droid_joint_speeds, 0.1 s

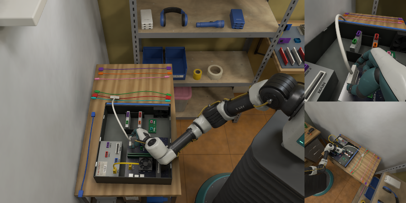R joints 0 30 73 -19 -82 151, 335 -614 48, 39 -43 -82, -73 -68 1, 29, tips 12 16 124, 15 77 125, 6 45 62, -10 43 56, -22 42 51. Torso joints 445. Base. Camera 696 -112 1215, -42 -42 -81, -70 71 0

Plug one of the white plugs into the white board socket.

[0.01, -0.03, -0.08, -0.04, 0.07, 0.03, 0.85, 0.000, 0.000, 0.000, 0.000, 0.000, 0.000, 0.000, 0.000, 0.000, 0.000, 0.000, 0.000, 0.000, 0.000, 0.000, 0.000, 0.000, 0.000, 0.00]
